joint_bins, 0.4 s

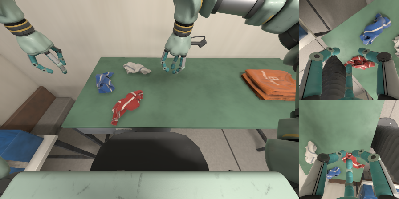R joints 115 28 -95 99 -107 109 62, 492 -97 1089, 9 3 -100, -89 45 -7, 20, tips 0 -18 147, 16 9 146, -15 9 146. L joints 123 60 -108 90 -118 119 -14, 497 422 1087, 10 1 -99, 99 -3 10, 55, tips 0 35 147, 31 -18 147, -31 -18 147. Torso joints 336. Base. Head 0 52. Camera 101 5 1363, 61 0 -79, 0 -100 0

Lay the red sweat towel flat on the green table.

128 129 128 128 128 128 128 36 128 128 128 128 128 128 128 128 128 128 128 128 128 128 128 129 98 128 128 128 128 128 128 128 128 128 128 129 156 128 128 128
